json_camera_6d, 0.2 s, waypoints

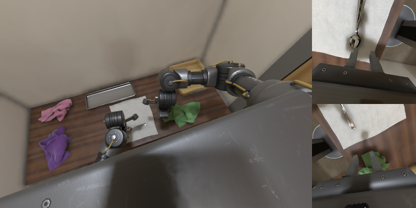R 20 55 764, -11 39 91, -10 -92 38, 32. L -174 163 770, 0 46 89, 31 84 -44, 32. Base. Camera 821, 0 -46 -89
{"right": {"position": [0.020, 0.055, 0.764], "rotation": [-0.989, 0.045, -0.144, -0.097, -0.920, 0.380], "gripper": 0.032}, "left": {"position": [-0.174, 0.163, 0.770], "rotation": [0.950, -0.277, 0.143, 0.312, 0.845, -0.435], "gripper": 0.032}, "base": [0.000, 0.000, 0.000]}

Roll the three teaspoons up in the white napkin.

{"right": {"position": [0.007, 0.080, 0.768], "rotation": [-0.970, 0.193, -0.150, -0.239, -0.880, 0.411], "gripper": 0.032}, "left": {"position": [-0.181, 0.172, 0.765], "rotation": [0.947, -0.284, 0.147, 0.320, 0.842, -0.434], "gripper": 0.032}, "base": [0.000, 0.000, 0.000]}
